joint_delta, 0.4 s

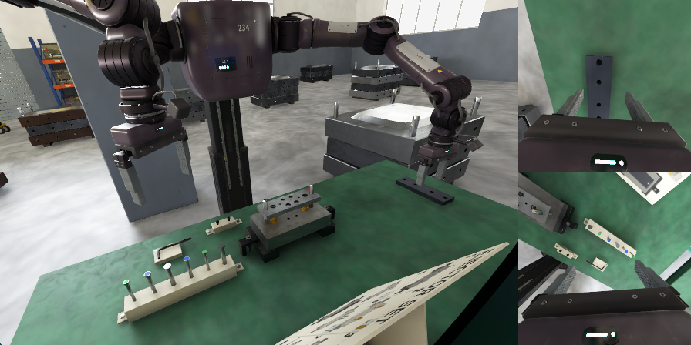R joints 127 50 -134 108 -70 17 102, 464 -279 273, 0 0 -100, 64 -77 0, 110. L joints 85 56 -125 59 -54 16 -84, 496 516 65, 0 0 -100, -5 -100 0, 78. Torso joints 850. Base. Camera 909 -262 481, -83 33 -45, 41 91 -7

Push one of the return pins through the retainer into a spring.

R500501500500501500499500 L500499500499499500501500 B499500518
